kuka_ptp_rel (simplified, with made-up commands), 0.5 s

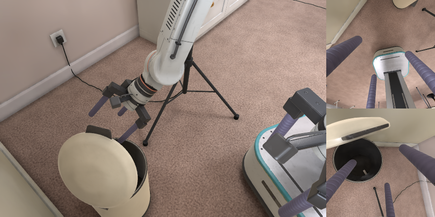R joints 108 12 1 88 -8 26 -91, 761 -331 523, 68 -6 -73, 70 -26 67, 116. L joints 148 -4 26 112 -5 -45 49, 512 45 740, 0 0 -100, 0 -100 0, 116. Torso joints 516. Camera 764 87 1075, -24 -58 -78, -93 37 1

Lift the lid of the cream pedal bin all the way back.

R: PTP_REL {A1 0.81, A2 -11.92, A3 -2.81, A4 -7.08, A5 12.26, A6 -9.30, A7 4.82}
R: GRIP(116.0)
L: PTP_REL {A1 0.09, A2 -0.01, A3 0.06, A4 0.00, A5 0.05, A6 -0.09, A7 0.05}
